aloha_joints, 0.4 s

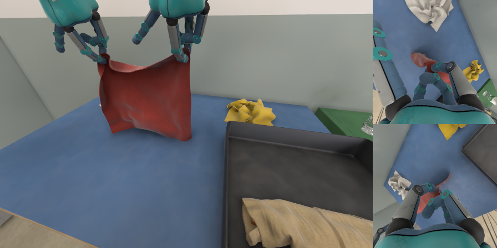R joints 94 11 -71 86 64 -94 -80, 458 79 229, 44 0 -90, -89 13 -44, 0, tips 0 -6 122, -18 0 79, 0 7 122, -101 0 103. L joints 69 73 -61 124 -113 79 72, 476 277 221, 46 0 -89, 89 7 46, 0, tips 0 -1 117, 98 0 106, 0 -13 126, 17 0 79. Torso joints 468. Base. Head 11 35. Camera 163 18 277, 80 16 -58, 20 -98 0
[1.197, 1.269, -1.058, 2.162, -1.965, 1.377, 1.259, 0.00, 0.000, -0.001, 0.117, 0.098, 0.000, 0.106, 0.000, -0.013, 0.126, 0.017, 0.000, 0.079, 1.635, 0.192, -1.231, 1.508, 1.122, -1.633, -1.399, 0.00, 0.000, -0.006, 0.122, -0.018, 0.000, 0.079, 0.000, 0.007, 0.122, -0.101, 0.000, 0.103, 0.468, 0.000, 0.000, 0.000, 0.200, 0.618]

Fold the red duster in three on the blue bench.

[1.147, 1.290, -1.068, 2.239, -1.985, 1.376, 1.308, 0.00, 0.000, -0.001, 0.116, 0.098, 0.000, 0.107, 0.000, -0.009, 0.125, 0.017, 0.000, 0.080, 1.600, 0.183, -1.244, 1.570, 1.122, -1.646, -1.337, 0.00, 0.000, -0.002, 0.119, -0.018, 0.000, 0.079, 0.000, 0.003, 0.120, -0.101, 0.000, 0.103, 0.468, 0.000, 0.000, 0.000, 0.199, 0.619]
